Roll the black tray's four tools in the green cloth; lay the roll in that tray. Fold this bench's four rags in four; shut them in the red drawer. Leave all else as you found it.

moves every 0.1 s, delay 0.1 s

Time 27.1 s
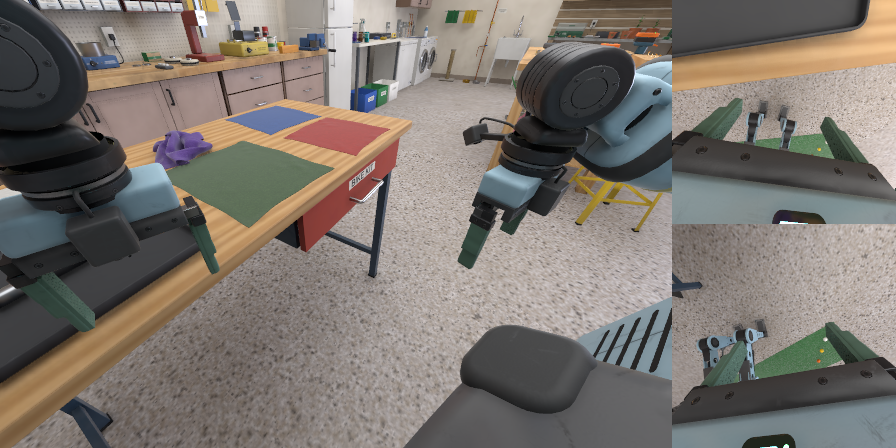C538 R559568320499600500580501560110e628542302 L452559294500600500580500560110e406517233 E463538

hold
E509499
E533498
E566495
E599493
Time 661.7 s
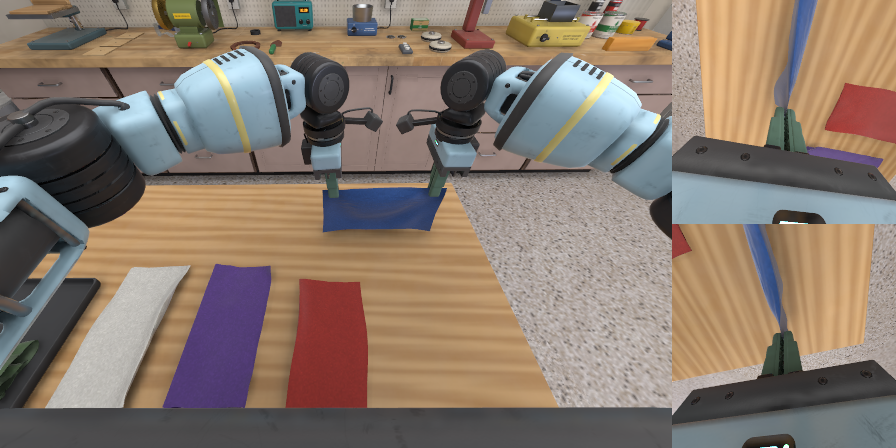C548 R551591351500600500498500600003e602544294 L501591350510600500503500400003e434539303 E500549

R500495503499487501500e498494501 L508495478499487501500
R500496503499485501500 L508495476499485501500
R500496504499483501500 L509496474499484501500
R499496504499482501500 L510496474499483501500
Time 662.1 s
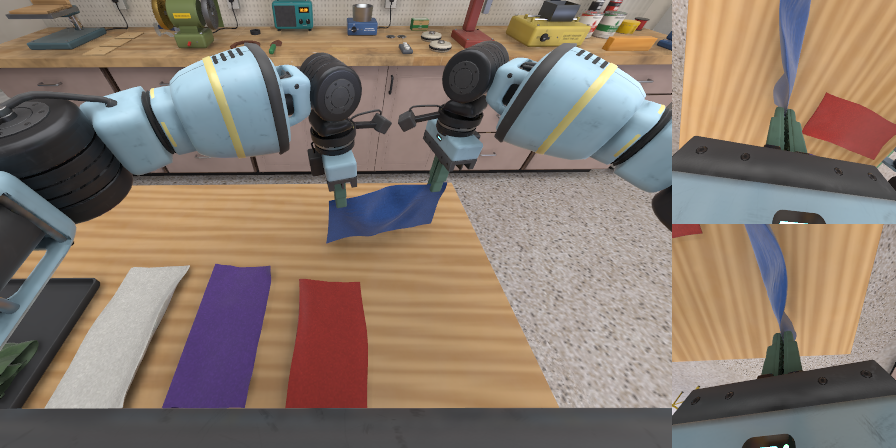C548 R551589353499600498473502596003e601542295 L505589338508600502527499404003e432537303 E500549

R499497504500482502500 L510497473500481502500e501492499
R499498504500481502500 L510498473500481502500e503491499
R499498503500481501500 L511498474499481501500e505494500
R499499503499481501500 L512499475499481500500e505495500
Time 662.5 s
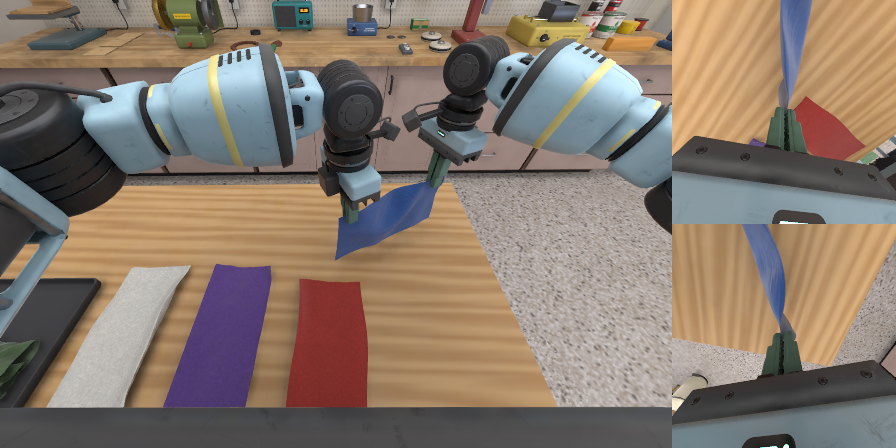C548 R550588355498600497450501587003e599542296 L509588328505600503550500413003e433535303 E500549

R499499503499482501500 L512499477499481501500
R499499502500483501500 L512498480499482501500
R500501501501483501500 L512500482499483500500
R498500500501484501500 L513500483499484500500
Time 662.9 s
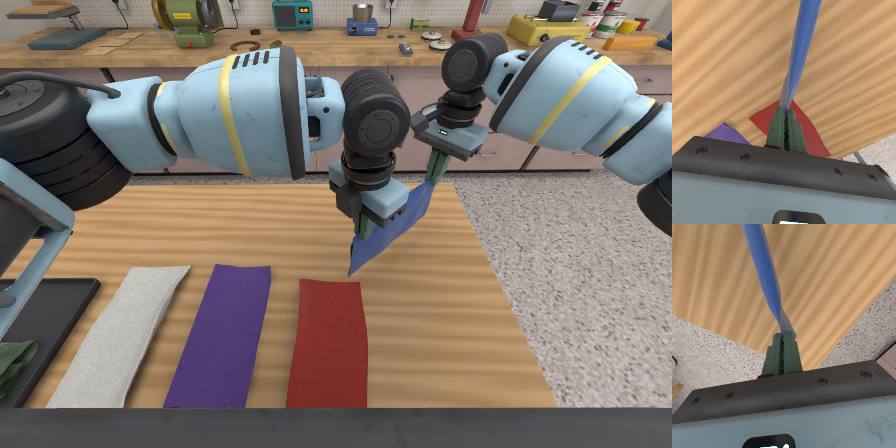C548 R550588355497600497429500570003e598542296 L514587319504600504571500430003e436533303 E500549

R496500500501484501500 L515501484499484500500
R495501499501483500500 L517501485499483500500
R494501499501482500500 L518501486499482500500
R492501498501482500500 L519500485498482501500
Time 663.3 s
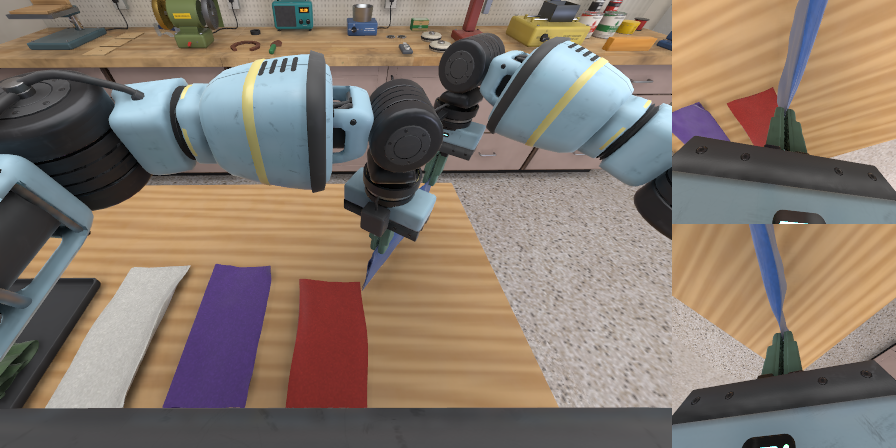C548 R548588355497600497413499550003e597543296 L521588313502600503587500450003e443532302 E500549

R491501498501483500500 L519501486498482501500e521494497
R491501498501483500500 L520501487499483500500e520495497
R491501498501483499500e495497502 L520501487499484500500
R490502497501484499500e496497502 L519501488499484500500
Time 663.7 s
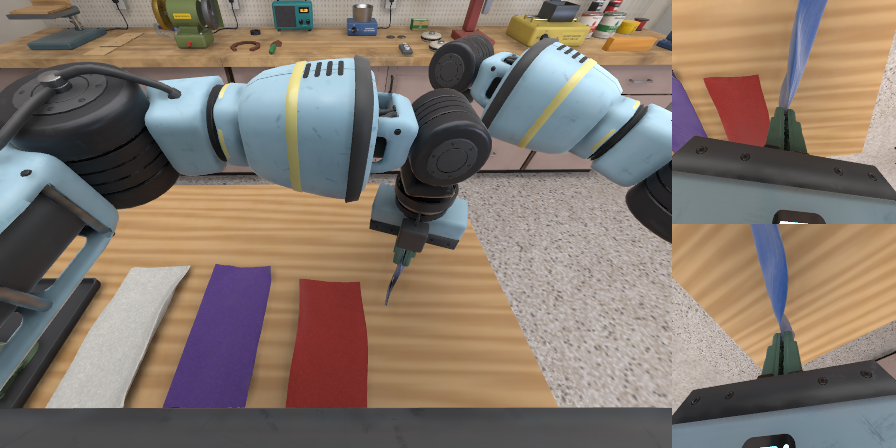C548 R544589354499600498403499526003e595543297 L530588307501600502596500474003e452531301 E500549

R490500498501485500500 L517500490499485500500
R492502498501488500500 L515502491499487500500
R492500499501489499500 L514501493499489500500
R494500498501491499500 L511501495499492500500
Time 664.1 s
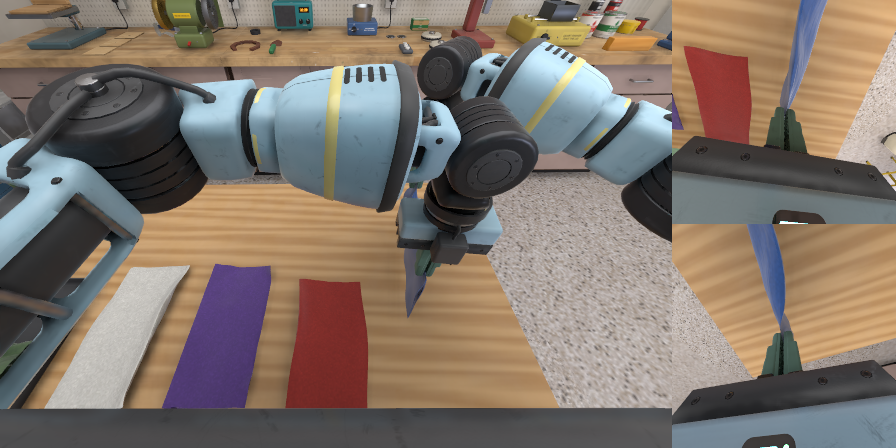C548 R540589353500600500400500505003e593542298 L537588302500600500600500495003e459531300 E500549

R496501498500494500500 L508501496500494500500
R498500499500497500500 L505500498
R499500500 L502500499500499500500
hold
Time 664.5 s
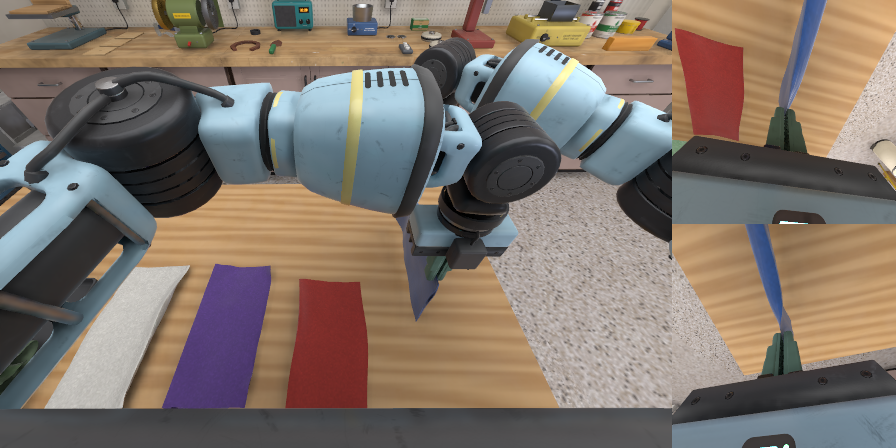C548 R539589353500600500400500501003e593542298 L539588302500600500600500499003e462531299 E500549

hold
hold
B498498500
B490493500
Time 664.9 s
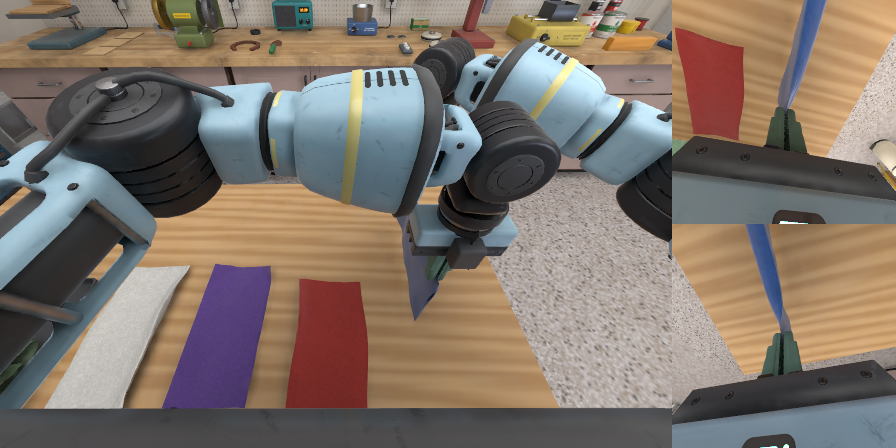C548 R539589353500600500400500501003e593542298 L539588301500600500600500499003e462531299 E500549

B479486500
R502499497 B468478500
B460472500
B456469501
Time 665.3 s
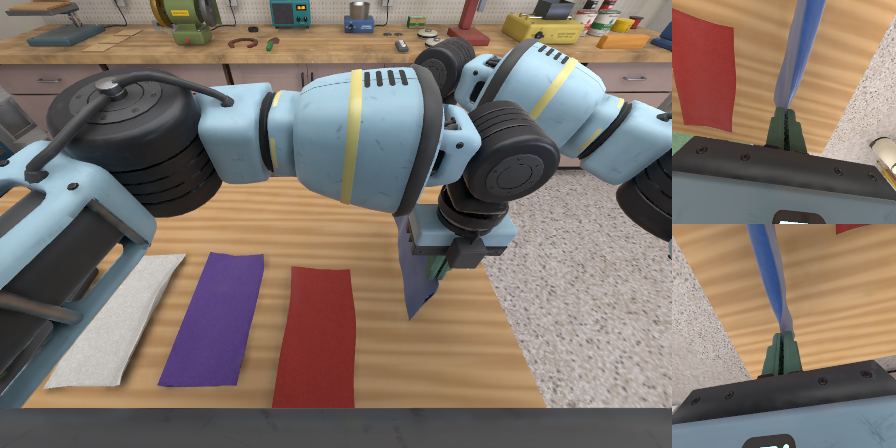C548 R539589353500600500400500501003e593542298 L539588302500600500600500499003e462531299 E500549

B457469501
B461472500
B466476500
B476483500
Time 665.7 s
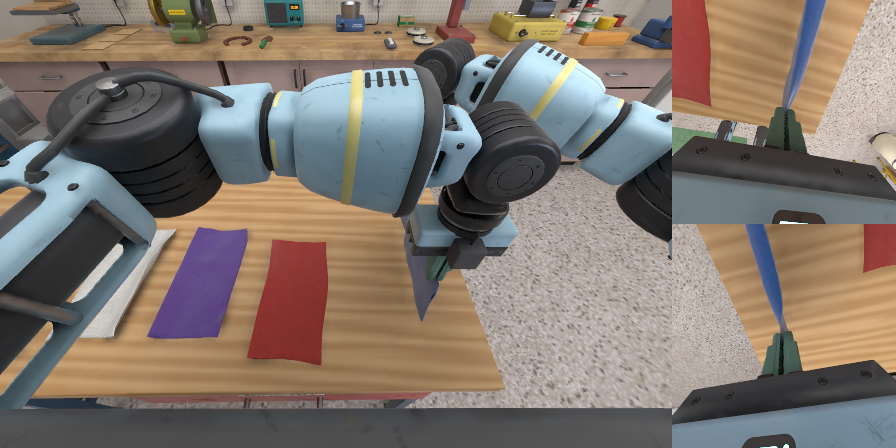C548 R539589353500600500400500501003e593542298 L539588302500600500600500499003e461531299 E500549

B488491500
hold
hold
hold
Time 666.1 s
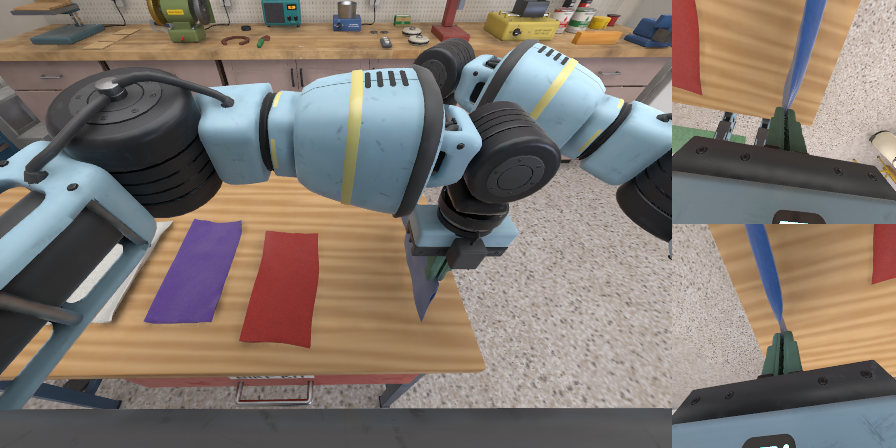C549 R539589352500600500400500501003e594542297 L539588301500600500600500500003e462531298 E500549

hold
hold
hold
hold
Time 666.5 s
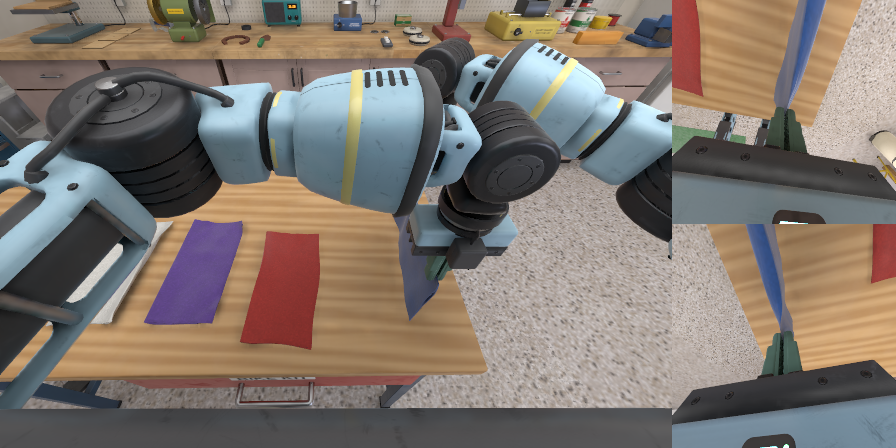C548 R539589353500600500400500501003e593542298 L539588302500600500600500499003e462531299 E500549

hold
hold
hold
hold
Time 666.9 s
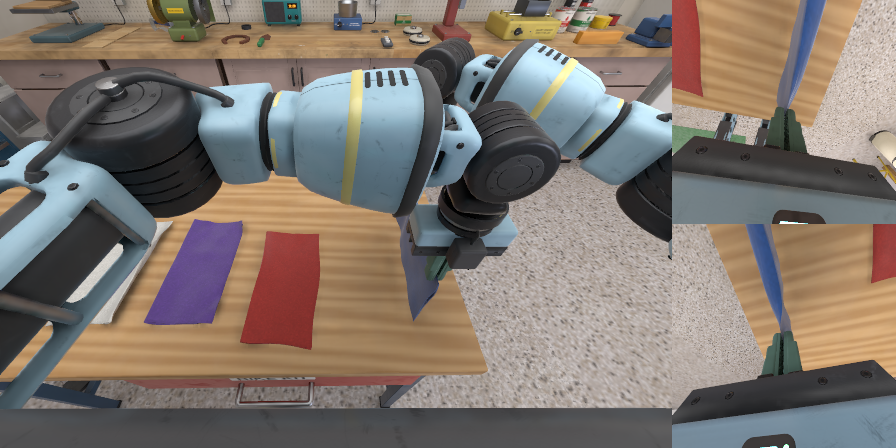C548 R539589353500600500400500501003e593542298 L539588302500600500600500499003e462531299 E500549

hold
hold
hold
hold
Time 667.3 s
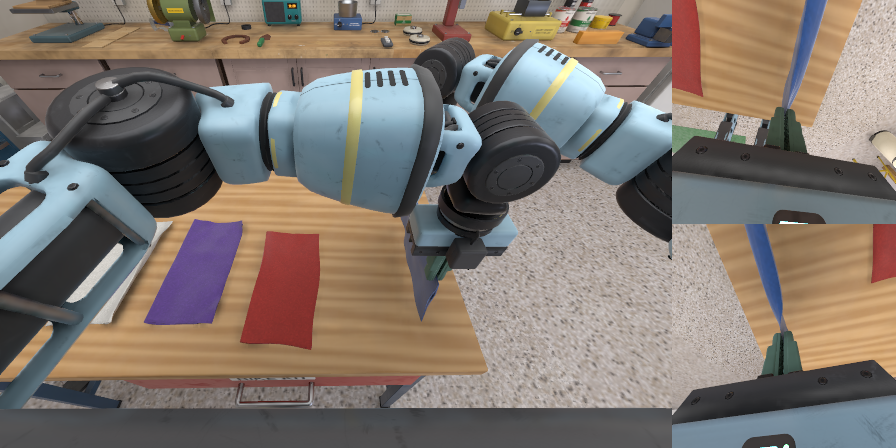C548 R539589353500600500400500501003e593542298 L539588302500600500600500499003e462531299 E500549

hold
hold
hold
hold
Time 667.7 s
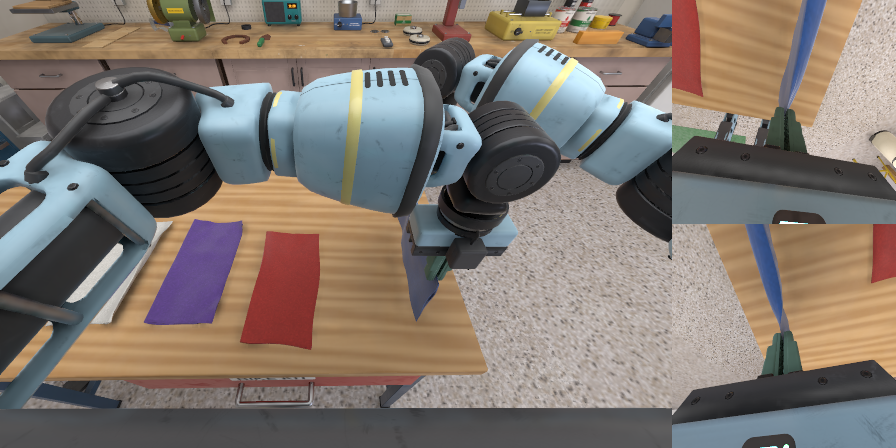C548 R539589353500600500400500501003e593542298 L539588302500600500600500499003e462531299 E500549

hold
hold
hold
hold
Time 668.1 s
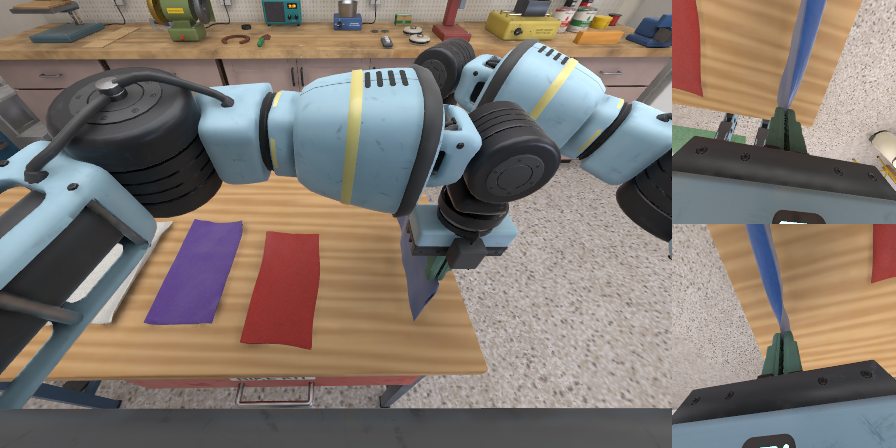C548 R539589353500600500400500501003e593542298 L539588302500600500600500499003e462531299 E500549

R501500495 L501501495
R501501490 L501501490
R502502487 L502502486
R502503486 L502503485
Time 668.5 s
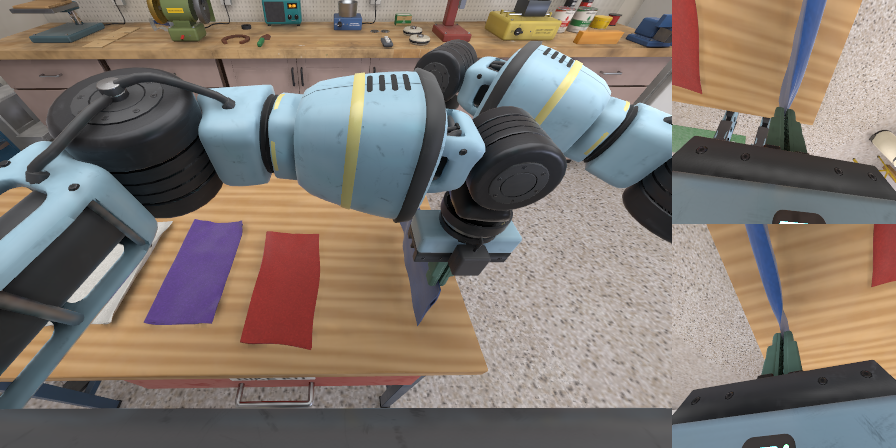C548 R539589349500600500400500501003e596543297 L539589298500600500600500500003e462531299 E500549

R501503487 L501504486
R501504489 L500505488
R499506493500499499500 L499507492499500499500
R497509497500500498500 L498509497499500498500
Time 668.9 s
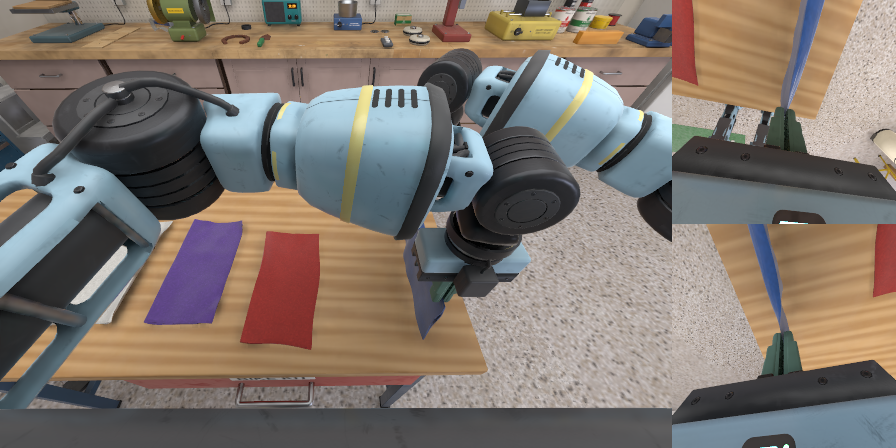C548 R540591344501600500400501500003e599544295 L539591293501600500600499500003e462532299 E500549

R493512499500500495500 L493511500500500495500
R489514500500500493500 L489513500500500493500
R485514500500500493500 L485514499500500493500
R483512500500500494500 L484513500500500494500
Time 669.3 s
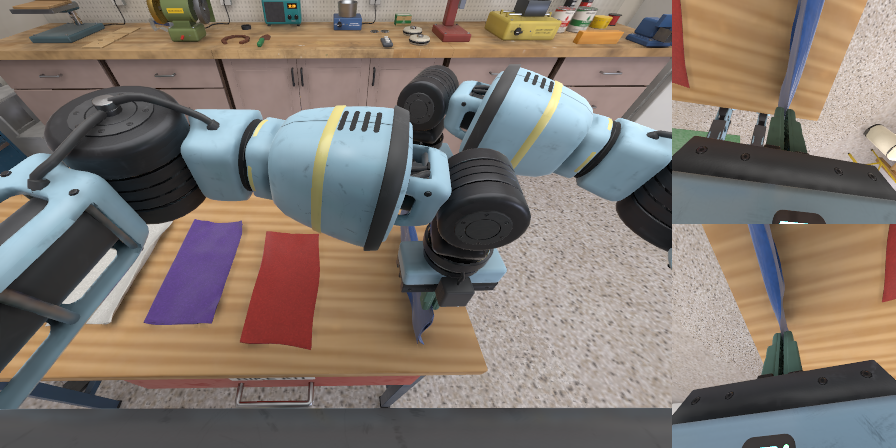C548 R536597344509600500400509501003e593545298 L535597293509600500600491499003e454536301 E500549

R482511500500500495500 L482512500500500495500e474504504
R482512500500500495500 L481511500499500495500e474505503
R482513500500500494500 L481512500499500495500
R482514500500500494500 L482514500500500494500
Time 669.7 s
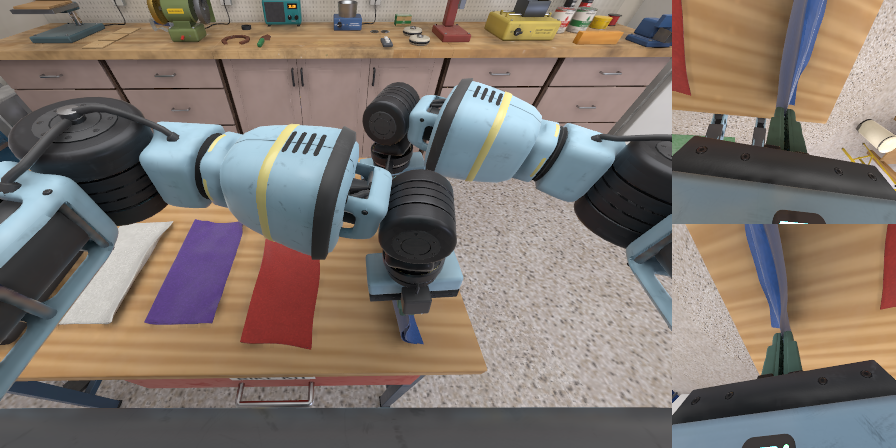C548 R528602344517598500402517501003e582547301 L527602293517599500599483500003e442539303 E500549

R481514500500500494500 L482515499500500494500
R481515500500500494500 L482515499500500494500
R481516500500500494500 L482515500500500494500
R481515500500500494500 L481515500500500494500
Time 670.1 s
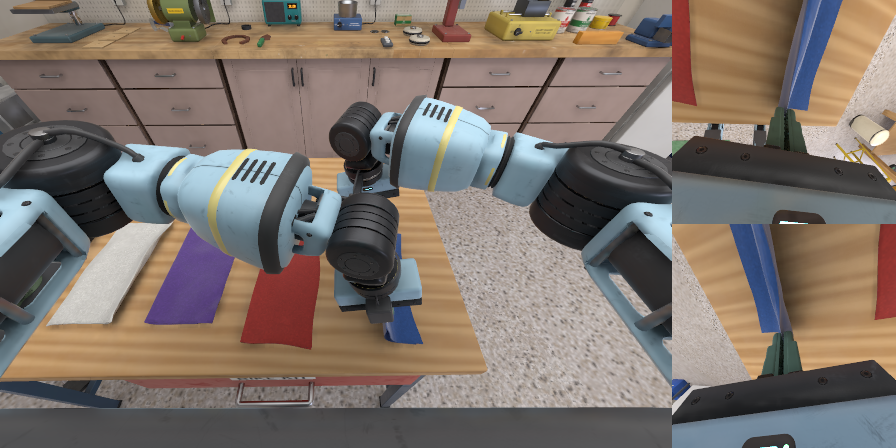C548 R520609344526597500403526501003e570550303 L520609293526597500597474499003e430545303 E500549

R481515500500500493500 L481516500500500493500
R481515500500500492500 L480516500500500492500
R481515500501499493500 L481514500499500493500
R482514500501499494500 L482513500499500494500e472509492
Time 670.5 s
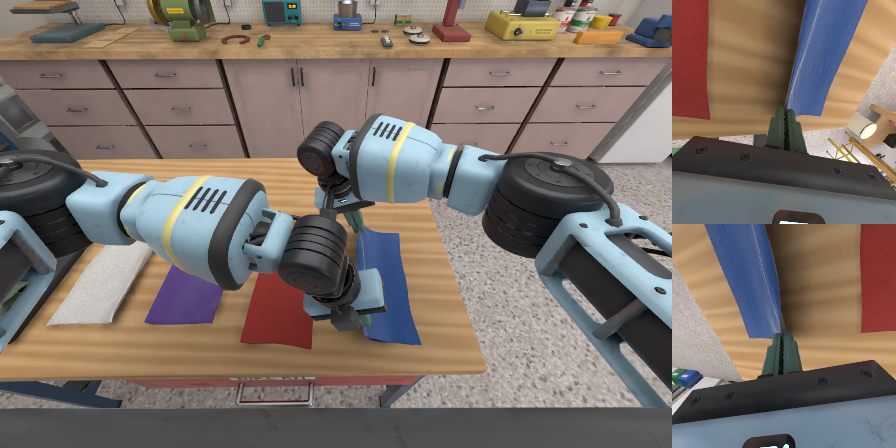C548 R511616344537593500407537500003e556553302 L511616293537593500593463500003e416552300 E500549

R484512500500500497500e473504496 L485512500
R487510500 L487510499500500499500
R490506500 L490507500
R493507499 L492507500
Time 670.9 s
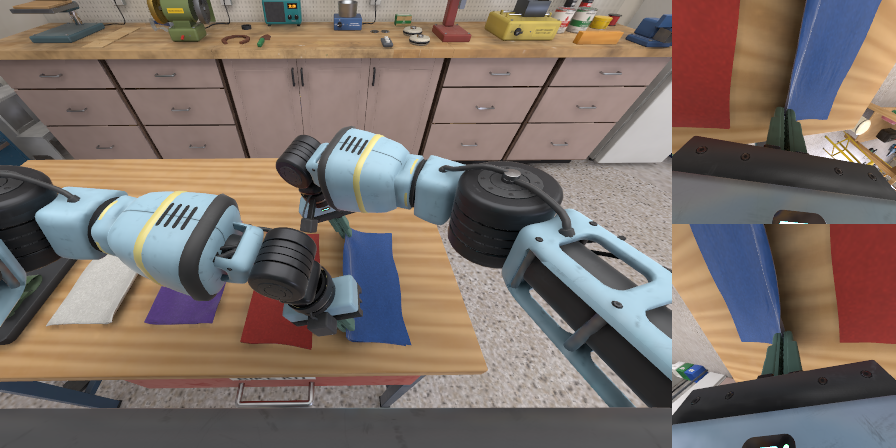C548 R505620344539592500408539500003e547555300 L505620293539592499592461500003e409554297 E500549

R496503500
hold
hold
hold
R499500501500500500505 L499500500501500500505
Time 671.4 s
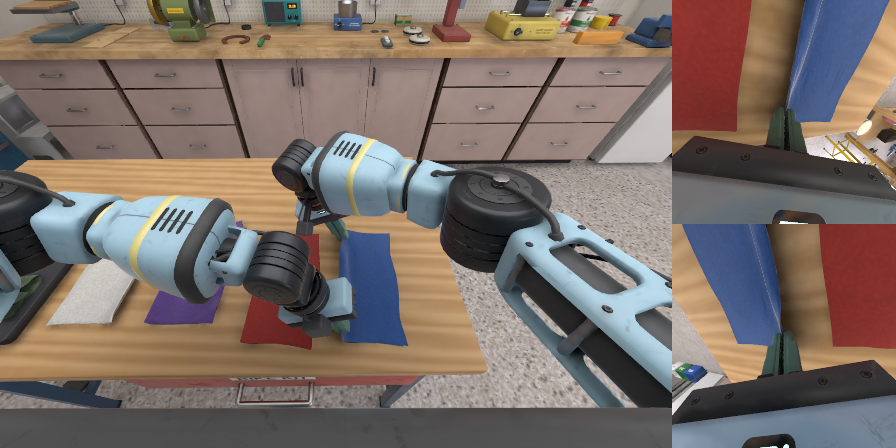C548 R505620344539592500408539500003e545556300 L505620293539592500592461500003e408554297 E500549

R498500501500500501511 L497500500501500501511
R496501501499500502500 L496500500500500502500
R496501501499500502508 L495500501500500503508
R494500500500500504500 L494500501500500505500
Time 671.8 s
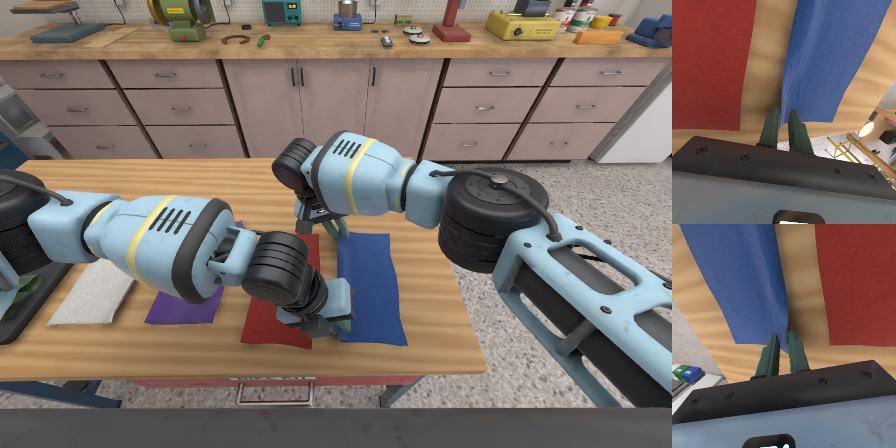C548 R503620345536593499407536500022e544556300 L503620293536593500593464499022e408553297 E500549

R493499500501500506500 L494500500500500506500
R492500500500500508500 L492500500500500508500
R489500500500500510500 L489499500500500510500
R486499501500500511500 L486498500500500511500
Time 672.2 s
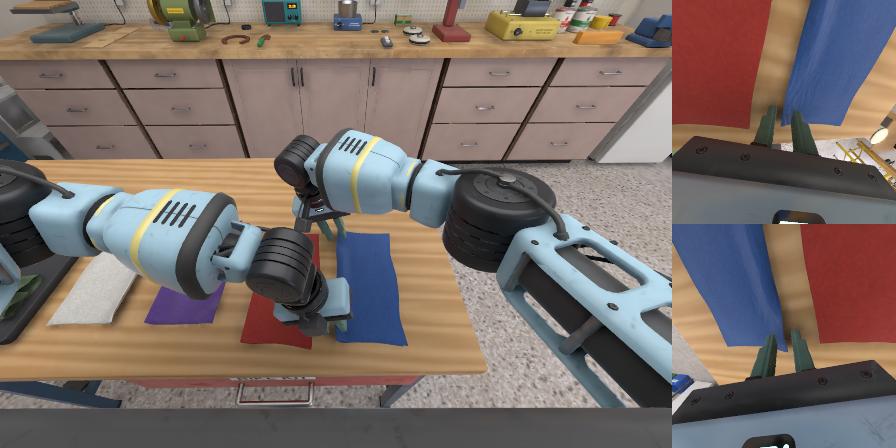C548 R499620345526597500403526500022e548556301 L499620293525597500597475499022e410550298 E500549

R486496501500500512504 L485497499500500512503
R489489500500500510500 L489489500500500510500
R493481500500500508500 L494481500500500508500
R497479500500501506500 L496480501500500506500
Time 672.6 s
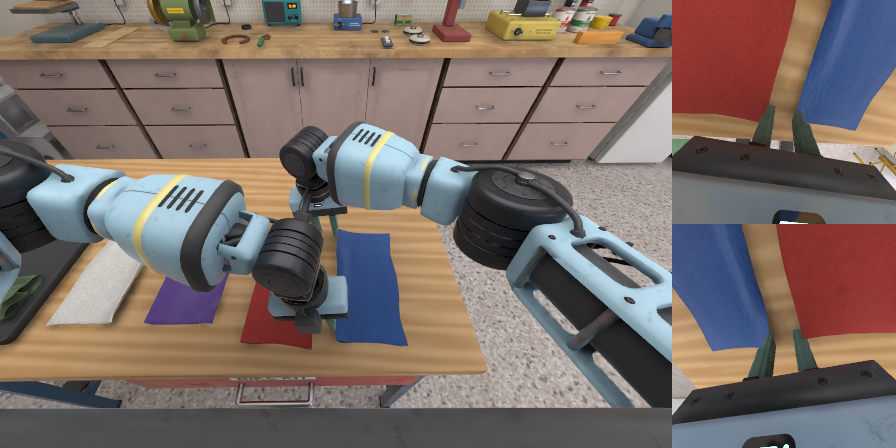C548 R495615345511599500401511500026e552555301 L495615293511599500599489499025e414544300 E500549

R500483500500502504503 L496483501500501505504
R502486499500504503500 L495486502500504504500
R504487498501506503500e513492503 L494487503500507503500
R507489498501509502500 L493489504501510502500e497488498
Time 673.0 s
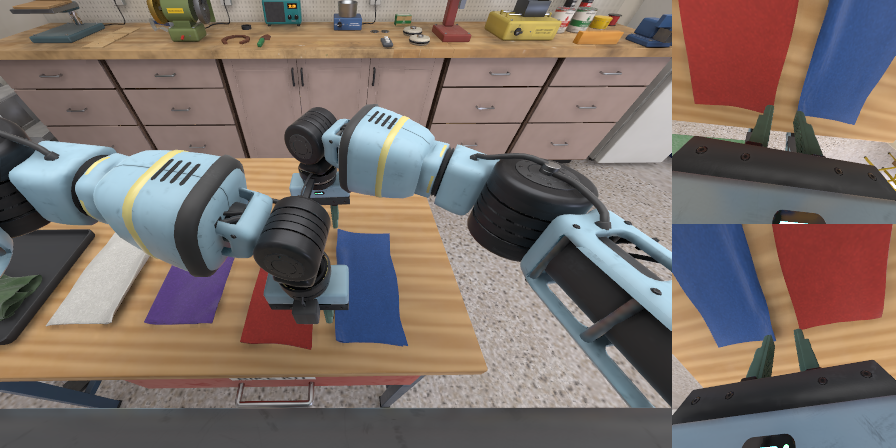C548 R495609344506600500400506506029e557552302 L492609294505600500600495494029e414539300 E500549

R509490497501512501505 L493490505501512502505
R510490496500515502500 L492491506501514502500
R512492495500516502500 L491492507500516502500
R513492495500517501500 L491491508500518501500
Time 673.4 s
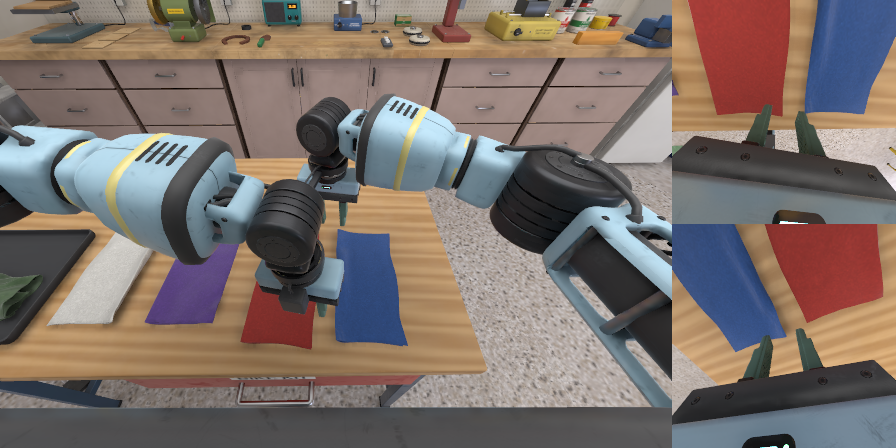C548 R500605343503600500404503527034e564551303 L489605297502600500596498473034e412536299 E500549

R514492495501518501504 L491492508500518501504
R514492495501519501500 L490493508501519501500
R514493494500519501500 L490493507501519501500
R514494493500518501500 L490493507500518501500
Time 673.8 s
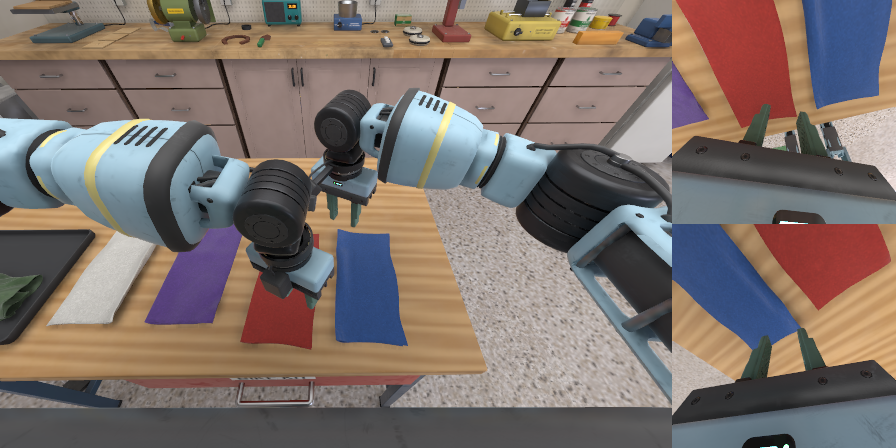C548 R506602340501600500415501552038e572551302 L485601300501600501585499448038e408534297 E500549

R514494493500517501500 L489494507500517501500
R513494493500516501500e516496499 L489494507500516501500
R512494493500515501500 L490494506500515500500e492496496
R512494492500515500500 L489494506500514500500e490495495
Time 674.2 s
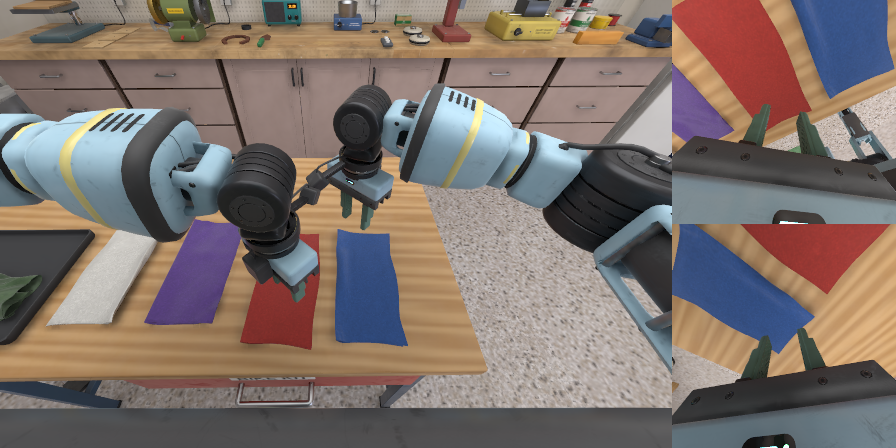C548 R511599337500600500430500571038e580549301 L480598302500600500570500429038e404533295 E500549

R512494490500515501500 L487495507500515500500e489496494
R512494487499515501500 L485495507500515499500
R513495485499515501500 L484495507500516499500
R513494485500515501500 L484494507501516499500
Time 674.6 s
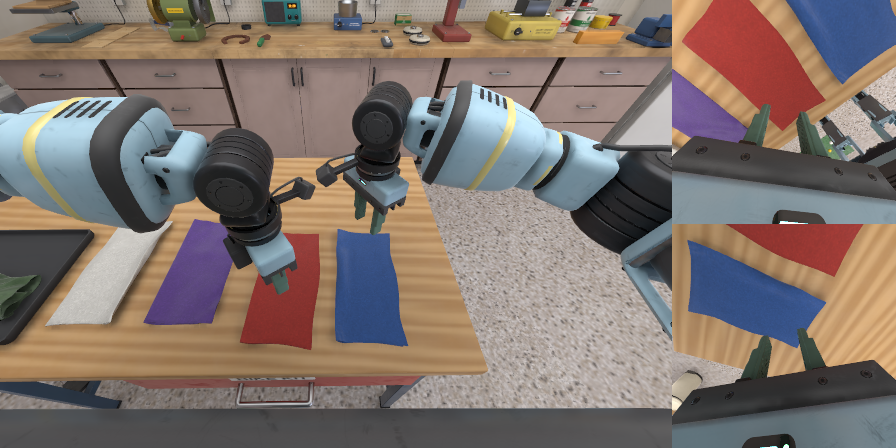C548 R518596331498600500450499587038e588549299 L473596306502600500549499413038e398532292 E500549

R514495484500516501500 L483494507501516499500
R514495482499516501500 L483495507500515500500
R513495482499515501500 L483496507500515500500
R513496483499515501500 L483496507501515499500
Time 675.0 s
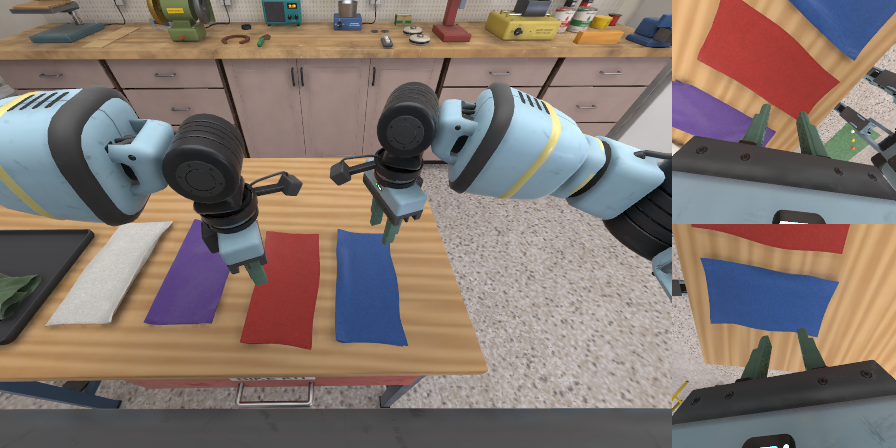C548 R523593323496600500472499596038e596550296 L466593309503600500528499404038e391533288 E500549

R512496483499514500500 L484496506501514499500
R511496483499513500500 L485496505500513499500
R510496485500512501500 L486496505500512499500
R509498487500510501500e513497493 L487497505501510499500
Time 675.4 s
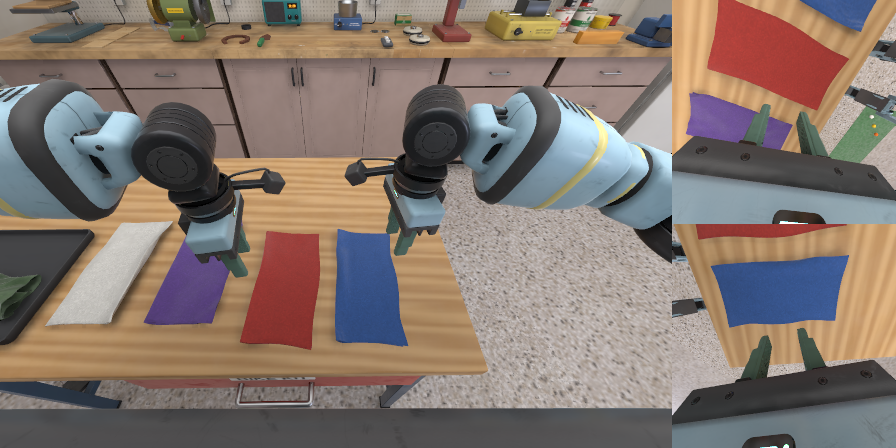C548 R528592317495600500489499599038e603550293 L460592311504600500511499401038e386533284 E500549

R508498488499508500500 L489498504501508499500
R506498490499507500500 L491499503500507499500
R504499493499505500500 L493499503500505500500
R503499496
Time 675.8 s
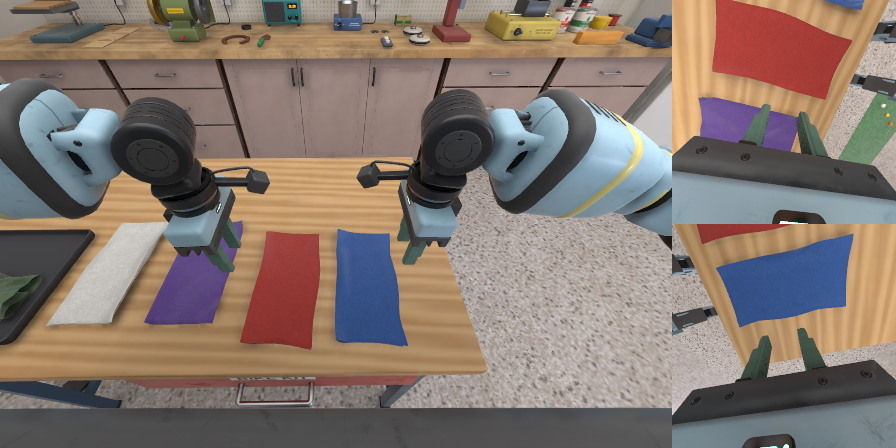C548 R531591312495600499500501600038e607549291 L456591313505600500500500400038e383534282 E500549

R501500499500501500500 L500500500500501500500
hold
L500500500
R500500500
B495504500
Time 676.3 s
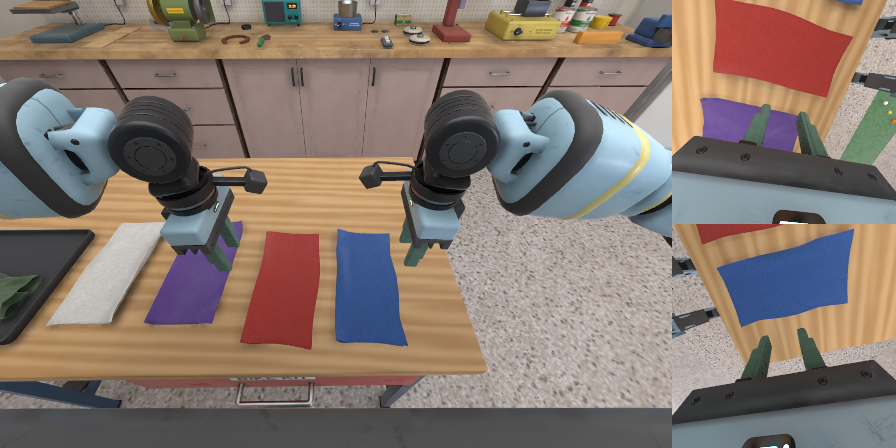C548 R531592312495600500501500600038e607549291 L456591312505600500499500400038e382534281 E500549

B487511500
B478520500
B470526500
B465530500
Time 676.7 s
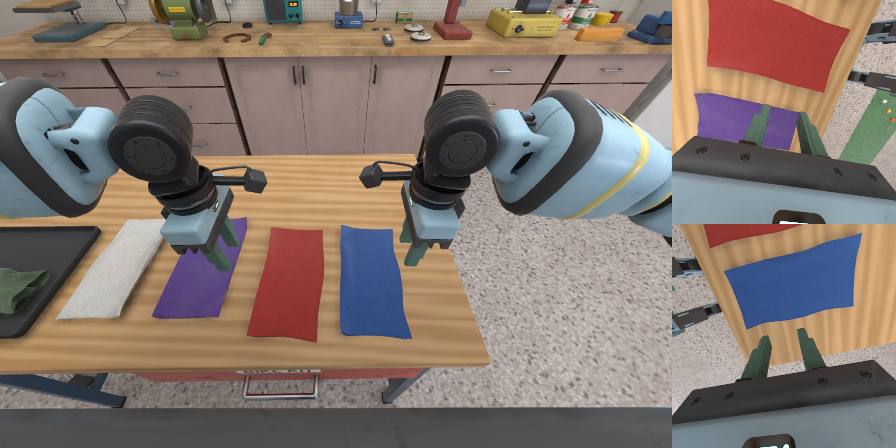C548 R531592312495600499500501600038e605549289 L456591312505600500499500400038e380534279 E500549

B463532500
B465531500
B468528500
B473523500
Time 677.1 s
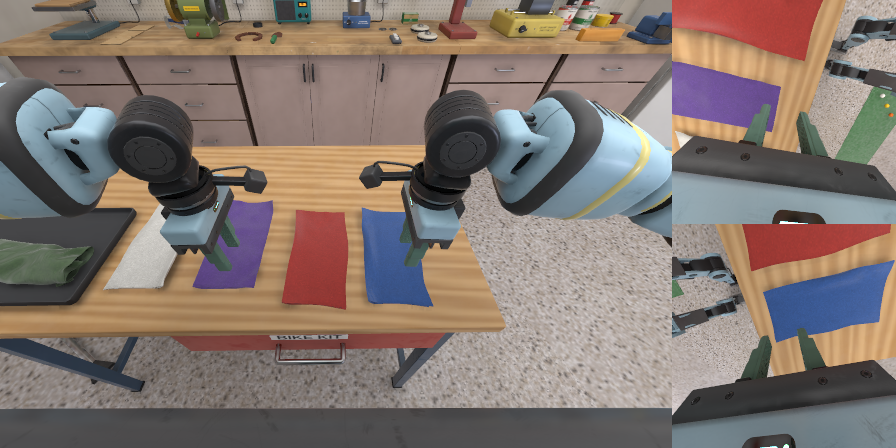C548 R531591312495600500500500600038e606549289 L456591313505600500499500400038e381534280 E500549

B481516500
B490508500
hold
hold
